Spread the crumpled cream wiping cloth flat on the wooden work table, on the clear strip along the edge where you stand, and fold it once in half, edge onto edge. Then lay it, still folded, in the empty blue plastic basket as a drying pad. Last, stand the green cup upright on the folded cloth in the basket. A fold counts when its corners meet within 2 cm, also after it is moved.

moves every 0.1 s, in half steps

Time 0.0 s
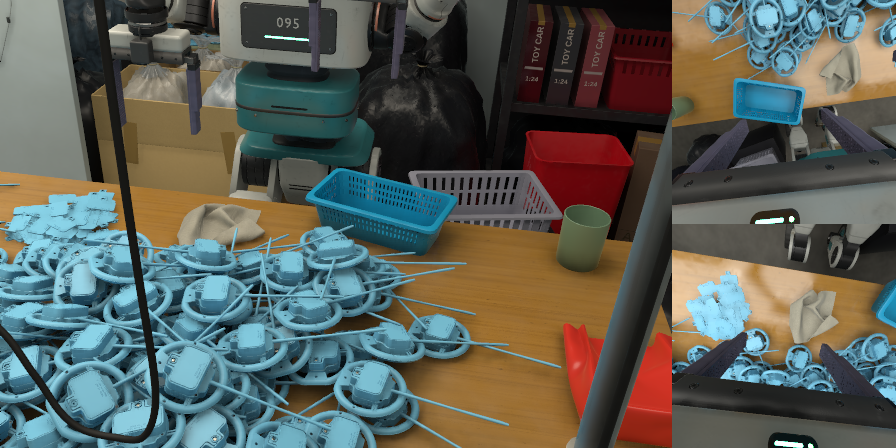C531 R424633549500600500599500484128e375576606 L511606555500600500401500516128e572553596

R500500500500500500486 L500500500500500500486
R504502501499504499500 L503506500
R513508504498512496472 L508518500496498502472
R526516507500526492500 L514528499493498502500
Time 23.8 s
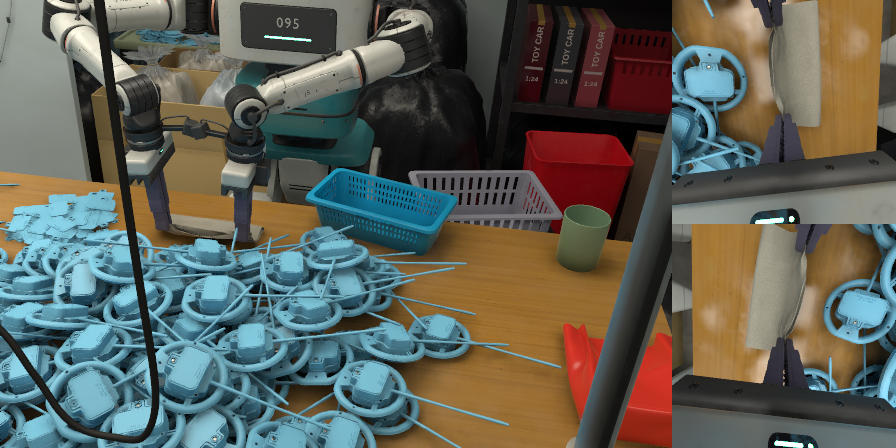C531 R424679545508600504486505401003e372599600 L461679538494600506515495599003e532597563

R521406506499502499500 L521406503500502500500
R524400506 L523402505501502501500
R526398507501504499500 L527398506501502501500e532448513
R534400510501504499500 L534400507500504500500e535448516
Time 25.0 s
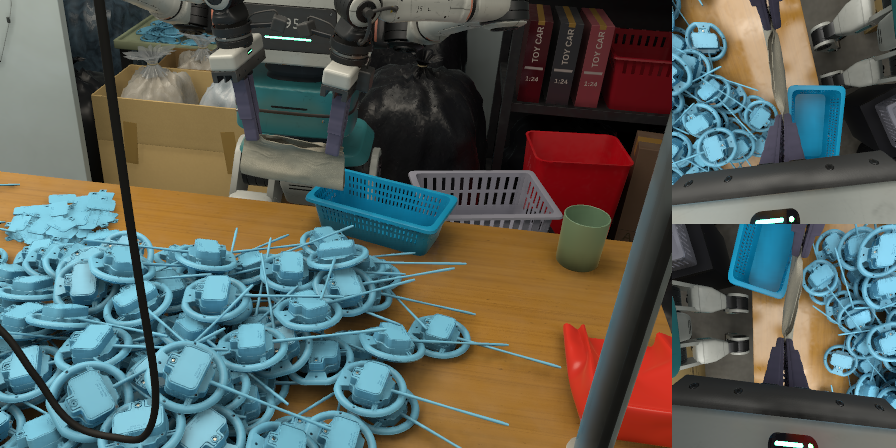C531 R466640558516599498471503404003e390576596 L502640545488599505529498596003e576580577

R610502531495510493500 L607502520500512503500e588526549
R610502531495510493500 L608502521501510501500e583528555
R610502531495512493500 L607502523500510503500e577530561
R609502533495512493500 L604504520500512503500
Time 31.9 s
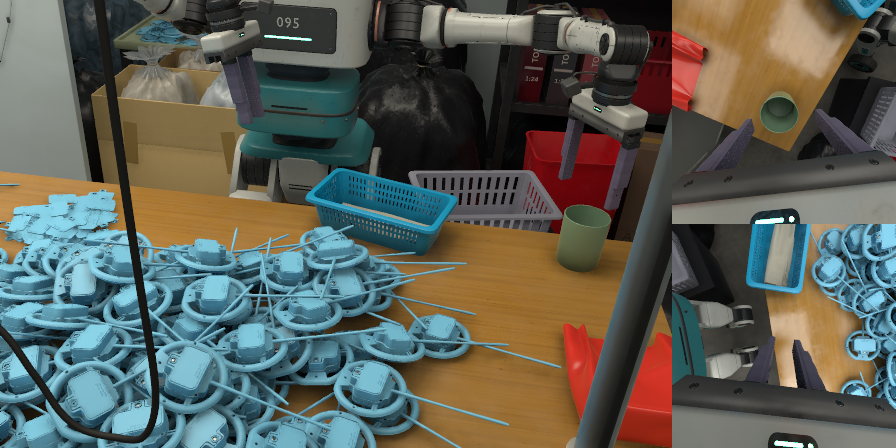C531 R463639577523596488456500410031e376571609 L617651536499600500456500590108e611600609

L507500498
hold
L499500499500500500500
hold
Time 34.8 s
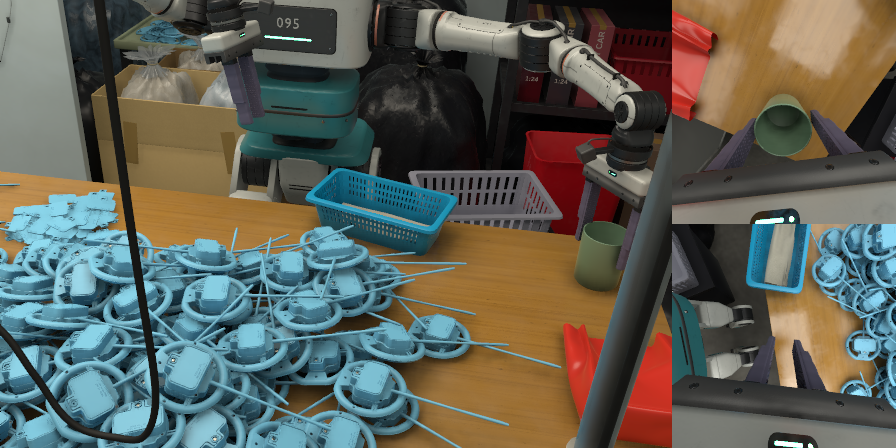C531 R463639577523597488456500410031e376571608 L623673520500600500456500590088e601602592

hold
L500500500500500500496
hold
L500500500500500500496
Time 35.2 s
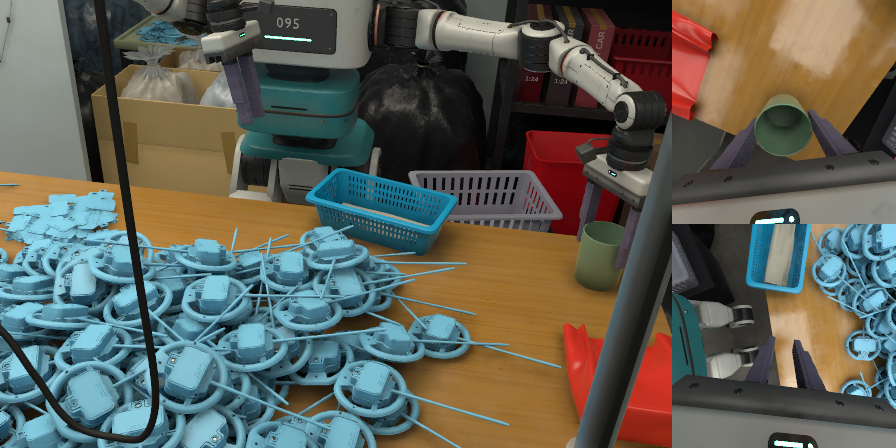C531 R463639577523597488456500410031e376571608 L623673520500600500456500590084e601602592

hold
L500500500500500500496
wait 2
L499494501
L497484503
L494462503
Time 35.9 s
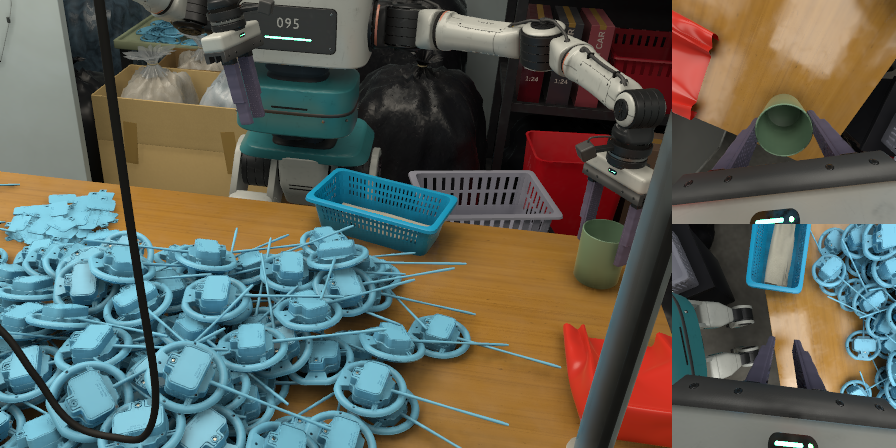C531 R463639577523597488456500410031e376571608 L623671520500600500456500590080e602602592

L489438503
L479420508
L468410511
L453414519
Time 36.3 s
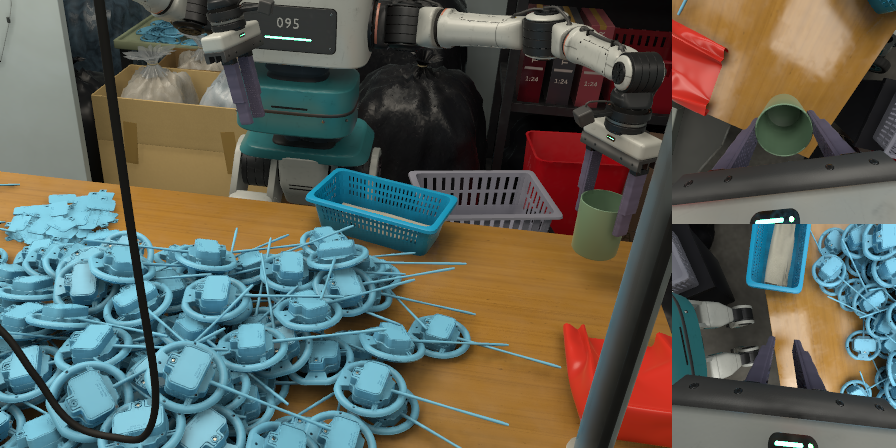C531 R463639577523597488456500410031e376571608 L618655522500600500456500590080e603597595

L435426527e514476529
L418448533e517486532
L404472539e517498529
L397490541e514502524
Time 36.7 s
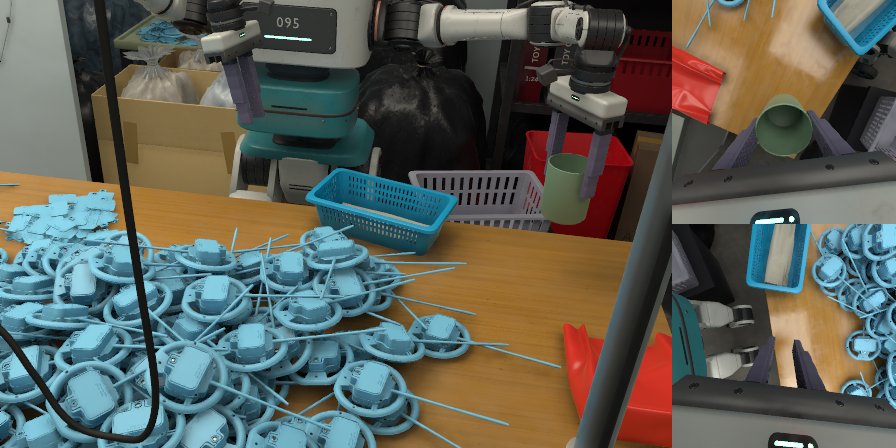C531 R463639577523597488456500410031e376571608 L601643528501600499456501590080e607594602

R500500500 L393500542
L390506542
L390508542
L391508541
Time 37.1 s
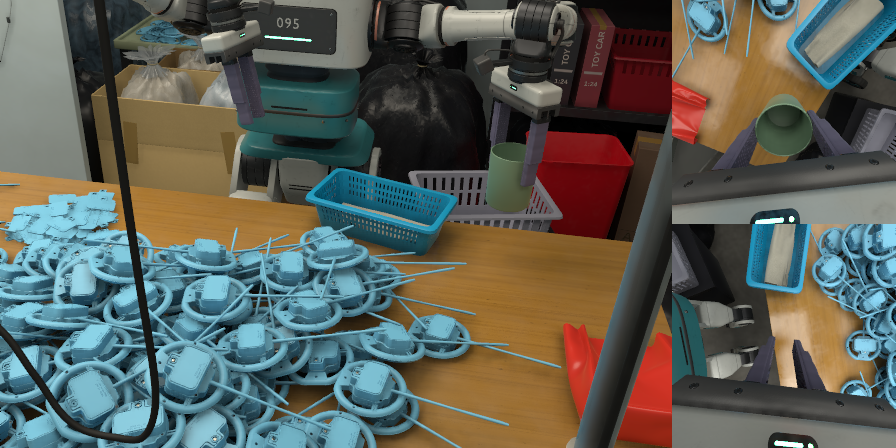C531 R463639577523597488456500410031e376571608 L578644537501600499456501590080e608595604

L390508542
L390508542e487482482
L390506542
L390506542
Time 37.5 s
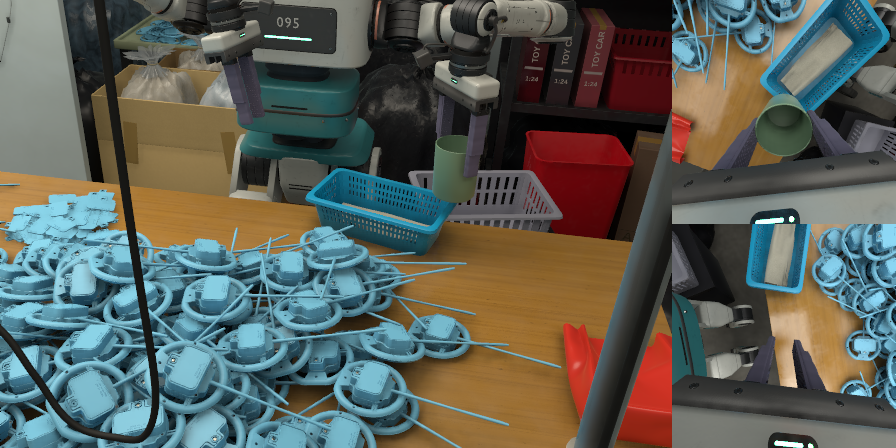C531 R463639577523597488456500410031e376571608 L555645547501600499456501590080e605592600

L390508542
L398508539e465476462
L411506535e463472466
L429504527
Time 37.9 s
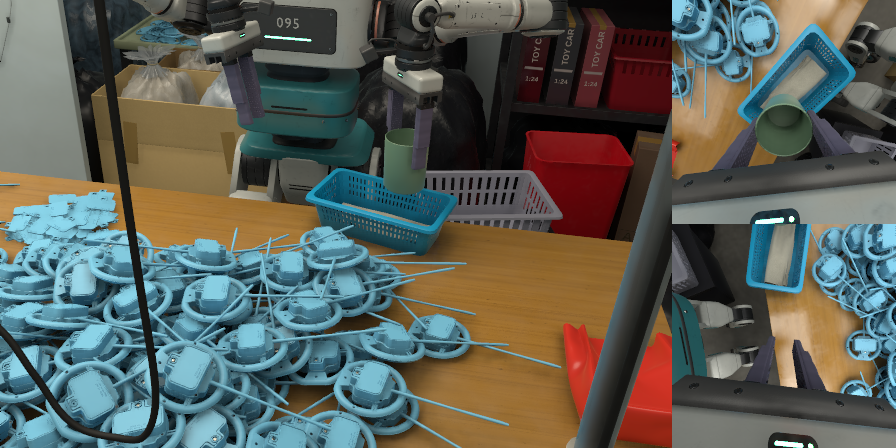C531 R463639577523597488456500410031e376571608 L534646555501600500456501590080e598586593

L453504519
L475502509
L489500503
L497500500
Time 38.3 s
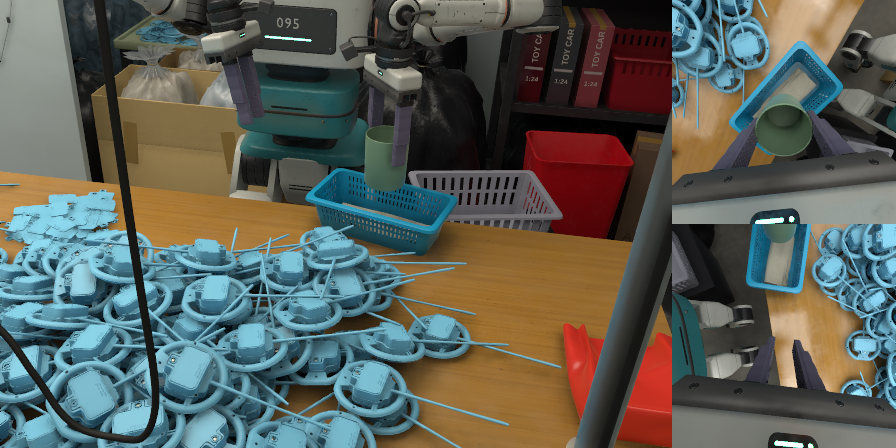C531 R463639577523597488456500410031e376571608 L527646558500600500456500590080e595585590

hold
hold
L515500495
L536500487
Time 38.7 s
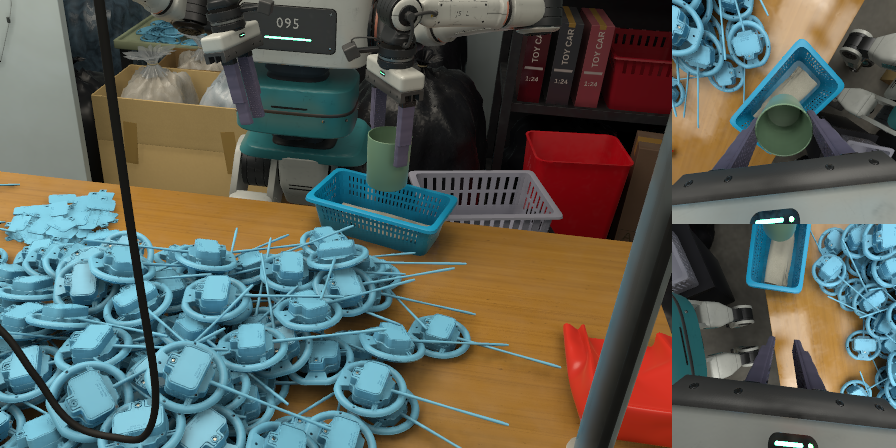C531 R463639577523597488456500410031e376571608 L528646557500600500457500590080e596585590

L567500478
L592500471
L609500467e541528547
L613500466e537522548
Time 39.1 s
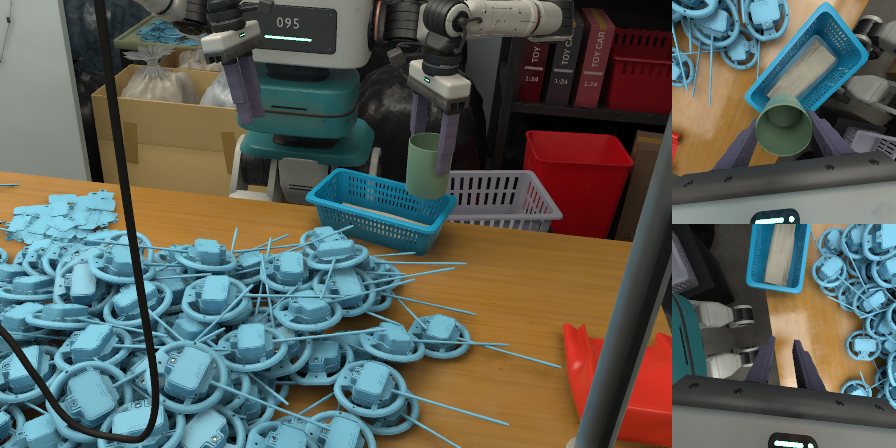C531 R463639577523597488456500410031e376571609 L547647551499600500456499590080e604591599

L613498463
L613500463
L616502463
L612506465
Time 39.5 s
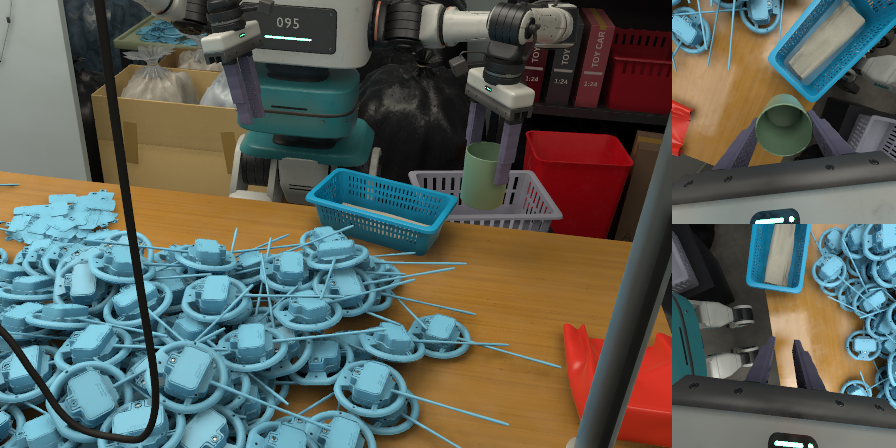C531 R463639577523597488456500410031e376571608 L571647543499600501456499590080e610596606

L592530471
L568554476
L538572486
L514578494
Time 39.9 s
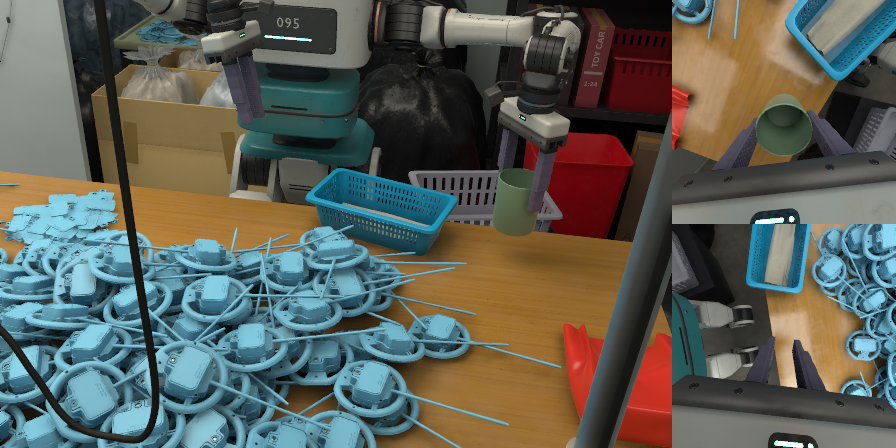C531 R463639577523597488456500410031e376571608 L587659538500600500456499590080e611601609

L501576499
L497566500
L499548499
L500528500500500500522e499498499
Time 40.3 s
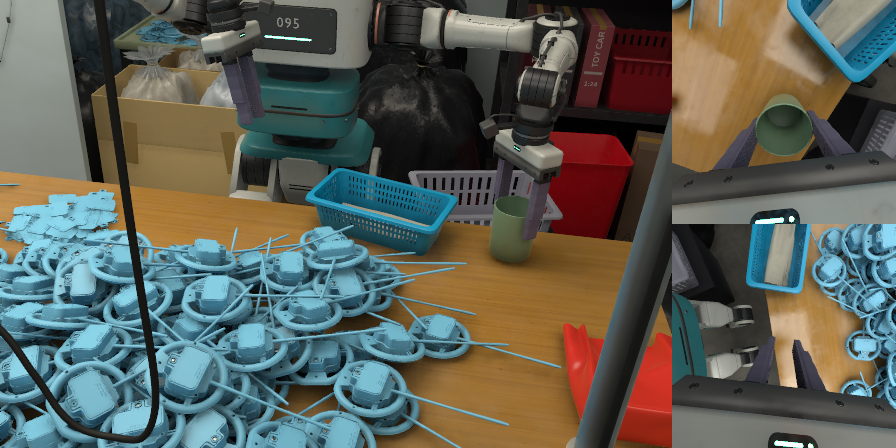C531 R463639577523597488456500410031e376571608 L587672538500600500456500590080e612604609

L500512500
hold
hold
hold
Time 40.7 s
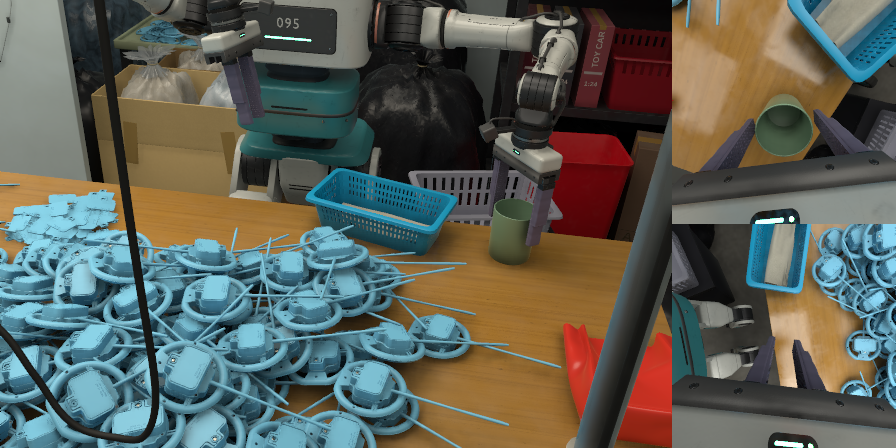C531 R463639577523597488456500410031e376571608 L587673538500600500456500590102e612603609

hold
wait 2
L500486500
R503500500 L500466500
R515504495 L500440500
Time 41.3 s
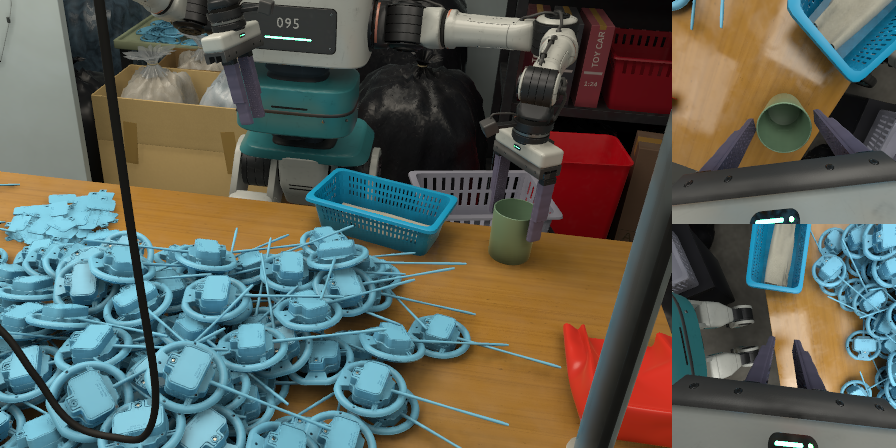C531 R463639577523597488456500410031e376571608 L587671538500600500456500590102e612603609

R533510487501500501500 L496424502500502500486
R556516478 L475428501499514501500
R573520472500500503500 L451444503499528504460
R580522470500500503500e586494457 L428472507499540507460
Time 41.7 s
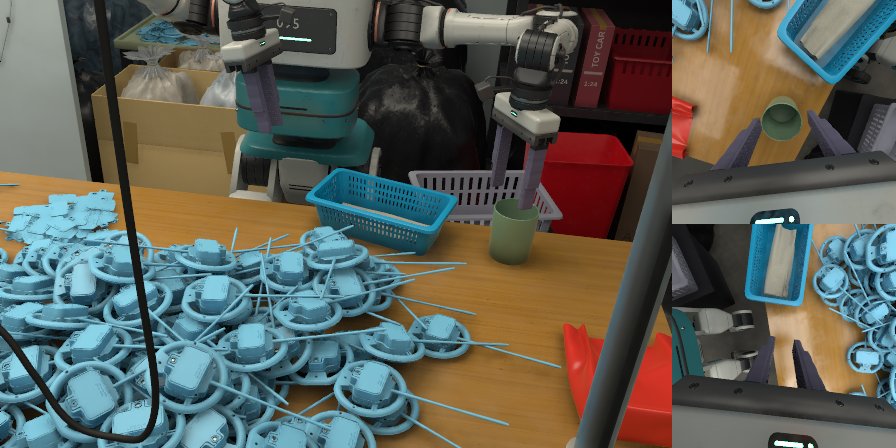C531 R473642573522597489456500410031e388570600 L583656539499600499463500593081e611600608

R582522470501500501500e588498461 L415496509499548507460e489484482
R584520468501500501500 L411506511499552507477
R581522469 L410506509500552508500
R577530470499500501500 L408506511502552510500
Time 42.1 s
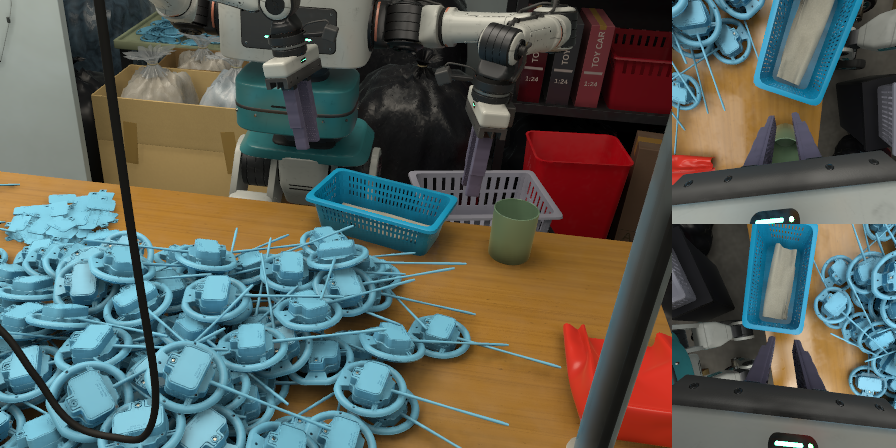C531 R491646567520598491456501410031e407571592 L565654541494600500499500600029e608597603

R571538473499500501500 L410508509502552510500
R557548479 L417522510500548508500
R543558483500500500500 L428536510502542507500e479494470
R525564488 L454550506503526506500
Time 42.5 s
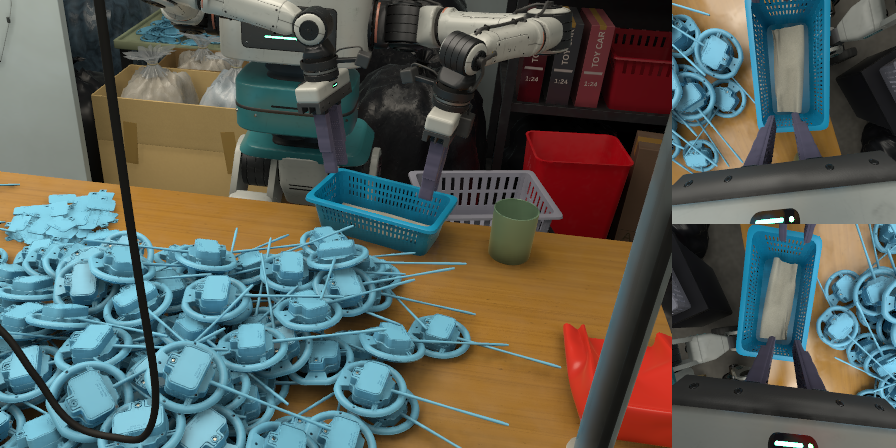C531 R506658561518598491456500410031e422578588 L545659543488599505539500592029e603595595

R514566494 L479558502500512503500
R506564497 L494562500
R501562499 L500558500
R500552500 L500548500
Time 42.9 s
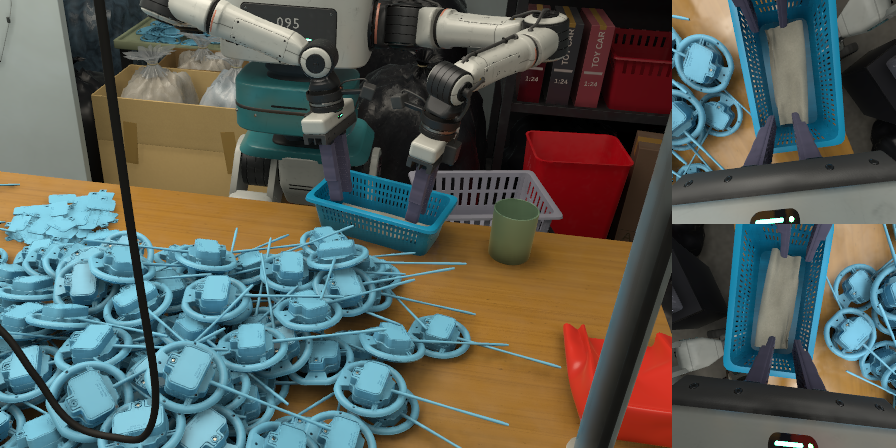C531 R507670560518598491456500410031e425585585 L542671543488599506544500590029e602599593

R499540501 L500536500
R499522501 L500520500
R500508500
hold
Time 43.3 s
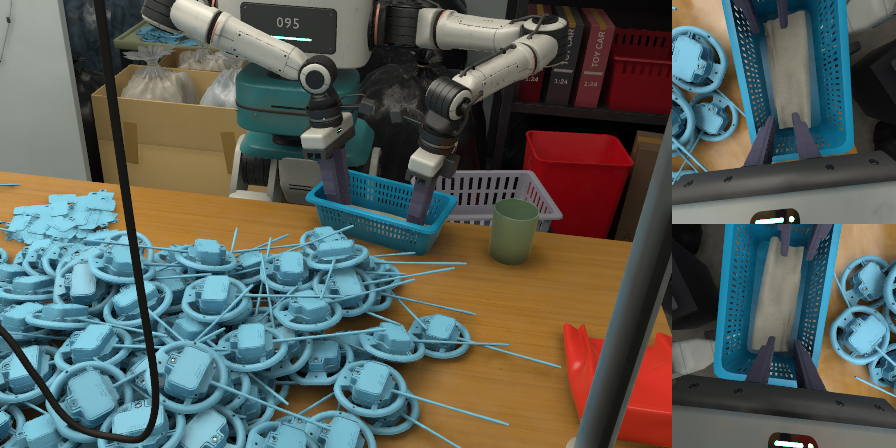C531 R507677560519598491456500410031e426587584 L542677543488599506544500590029e602600593

hold
R499510499504500501494 L499512499501500496497
R497522494509498502491 L497524497504500490495
R497532494510498504500 L497532497504502490500
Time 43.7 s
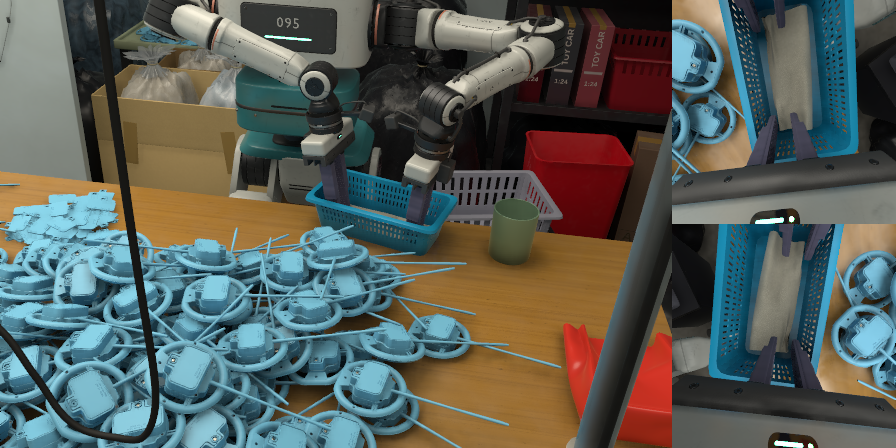C531 R507680560518598494457503410025e426590584 L541680543491599507544498590024e600601590

R498534496507500504500 L499532499504502493500e485496484
R500530500504500501500e510514498 L501530499
R499522499e507506498 L500522497
R500512500e504504498 L500514500
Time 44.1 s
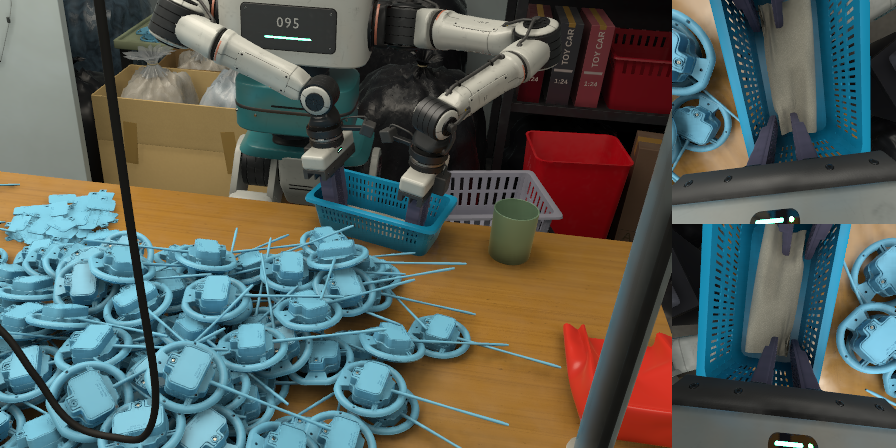C531 R507685559517599498457506410022e428594583 L541686543494599509545495589024e597600587

Re500502500
hold
R499508501499500501493 L501508501500500500493
hold
R500508503
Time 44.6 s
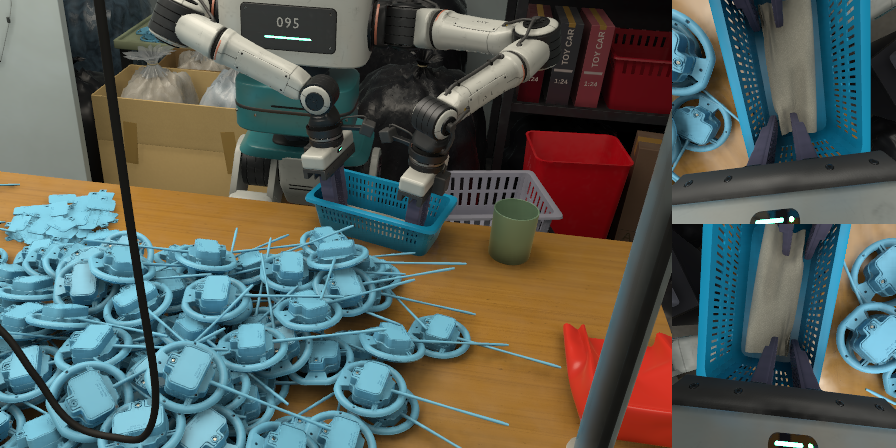C531 R507685559517599498457505410022e428594583 L541686543495600508545495589017e597600587

L501508501
hold
hold
R500508500501500501494 L501508501500500500492
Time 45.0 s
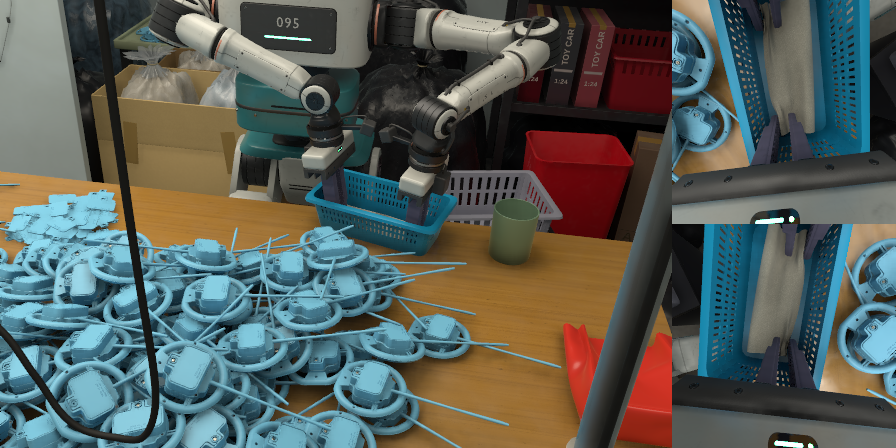C531 R507685560517599498457505410015e429593583 L541686543495600508545495589017e597600587

L502508504
R500510503499500501495 L503508506
R502508507 L506508508501500501495
R503510508 L507510510
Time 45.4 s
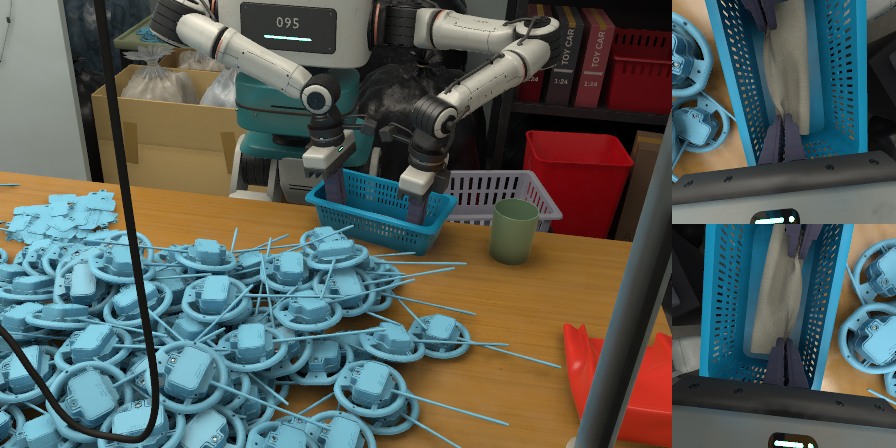C531 R507685560517599498457505410003e429593583 L541685544495600508545495589005e598600588

R503510508 L507510510
R502510507
R500510506 L506510505
hold
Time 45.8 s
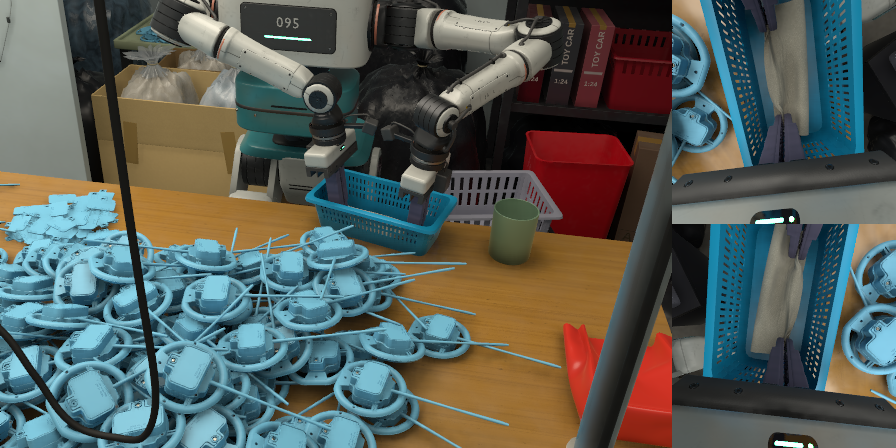C531 R508685561517599497457505410003e429593583 L542685545494600508545496589004e599601589

hold
hold
L503502500501498499510
L500496497501498496519
L498492493501500496500
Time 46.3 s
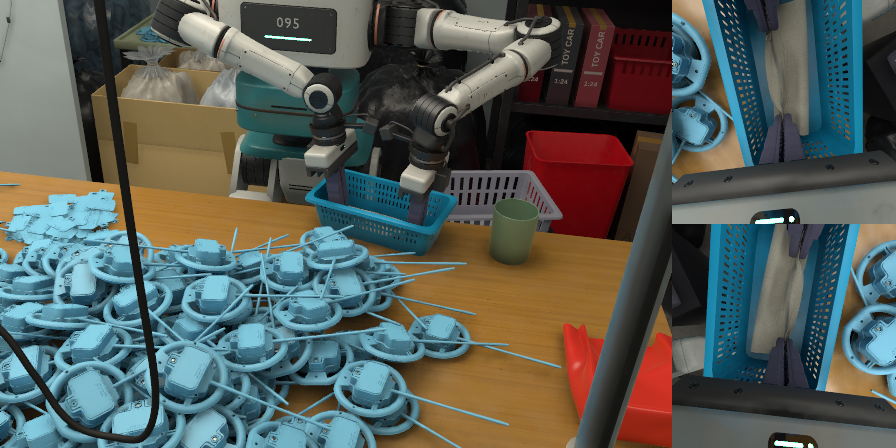C531 R508685561516599497457505410003e429593583 L542685544496600508544494590014e598600589

L498488490500500494521
L498486493500500494500
L498486496500500494500
L499492499
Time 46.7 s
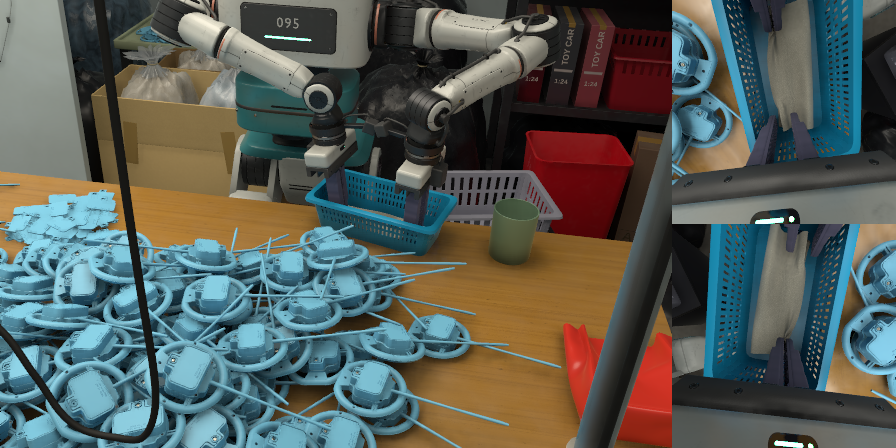C531 R508685561516599498457505410003e429593583 L541682543500600508544493590025e596599587

hold
L500500500
hold
L501502499501500499500
L500506497
L499512499
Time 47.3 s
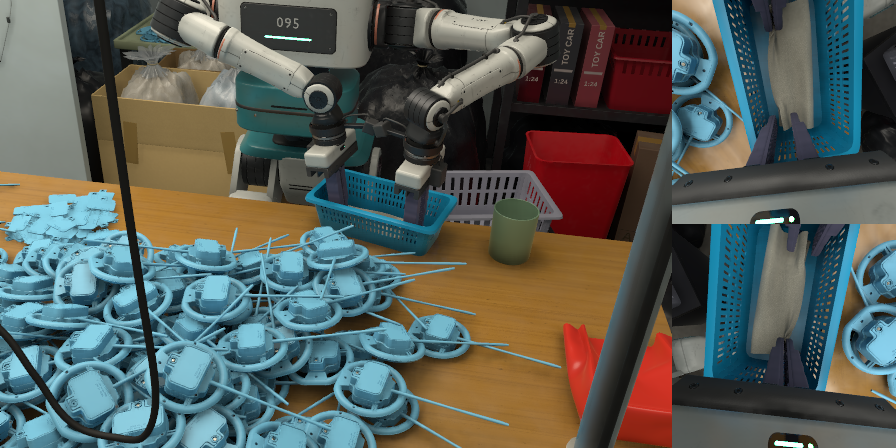C531 R508685561516599498457505410003e429593583 L541682543500600509544492590025e596599586

L499516499
L500518500
L500518500
L501516499500500500489
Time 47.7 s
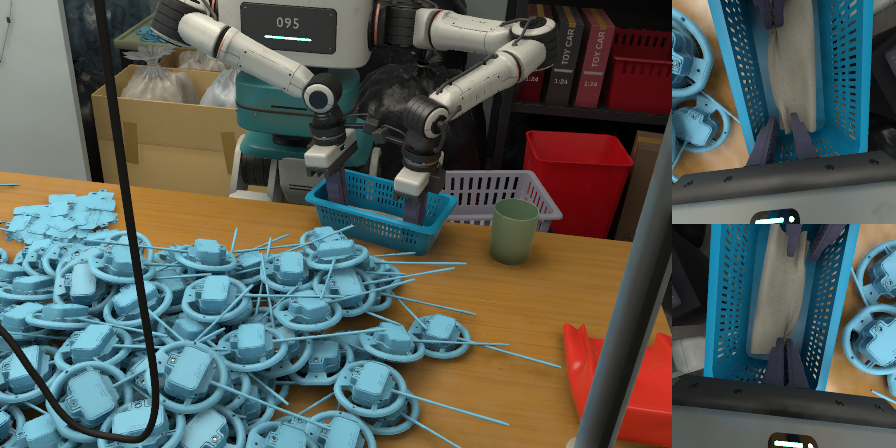C531 R508685561516599498457505410003e429593583 L541686543500600509544492590025e595600585

hold
L501508501500500500476
L503508506
L505510507
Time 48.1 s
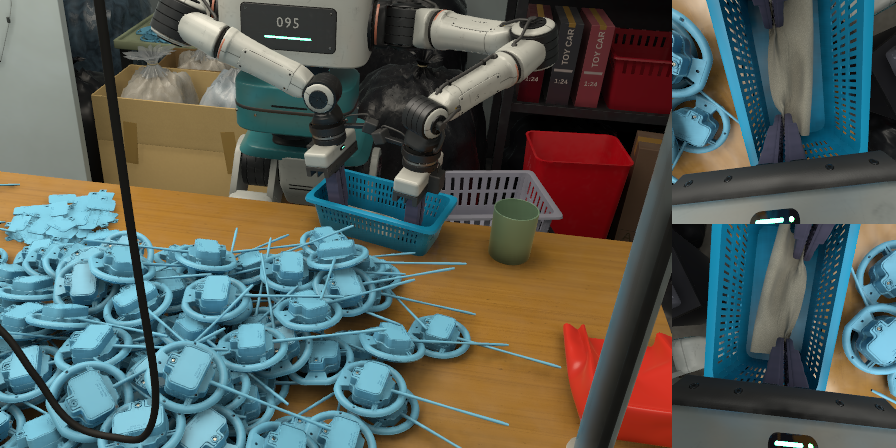C531 R508685561517599497457505410003e429593583 L541686543501600509544492590005e596600585

L507510507
L507510510
hold
hold
